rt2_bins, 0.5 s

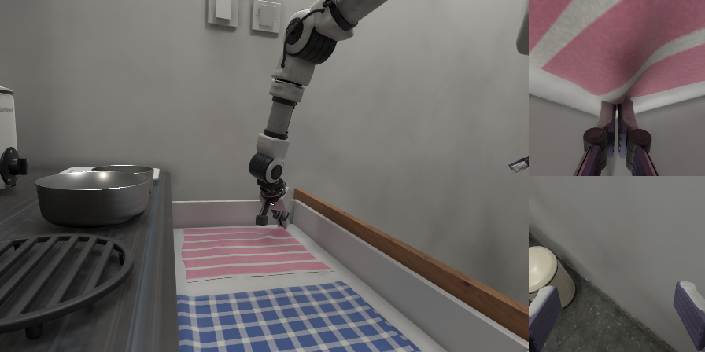R 565 -526 867, 61 54 -58, 65 -76 -1, 96. L 566 352 694, 42 -41 -81, 71 71 0, 2. Camera -279 680 974, 94 -29 -16, -29 -96 6

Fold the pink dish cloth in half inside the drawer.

0 128 128 128 128 128 128 0 128 128 128 128 128 128 254
